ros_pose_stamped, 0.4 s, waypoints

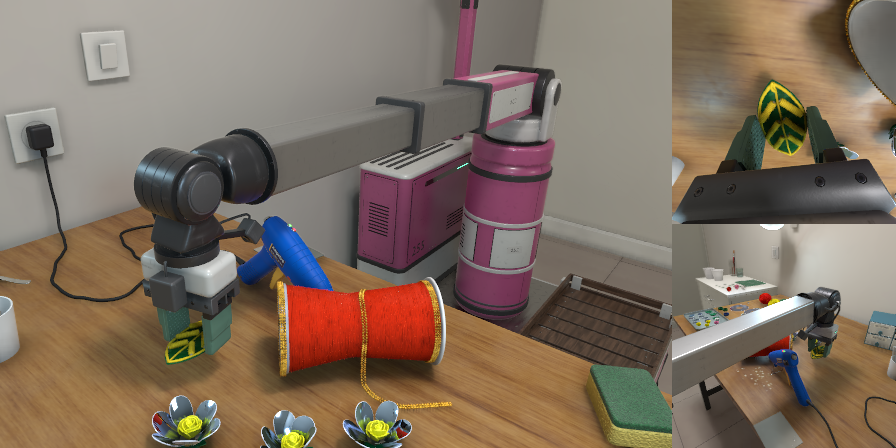R 24 -1159 53, 0 1 -100, 97 24 0, 49. Camera 490 -1487 437, -57 72 -41, 78 63 2
pose: {position: {x: 0.0236, y: -1.1593, z: 0.0526}, orientation: {x: -0.616, y: -0.788, z: -0.005, w: 0.003}}
gripper: {position: 0.0492}

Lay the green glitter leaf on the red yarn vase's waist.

pose: {position: {x: 0.0494, y: -1.1365, z: 0.1398}, orientation: {x: -0.742, y: -0.670, z: -0.003, w: 0.004}}
gripper: {position: 0.0490}
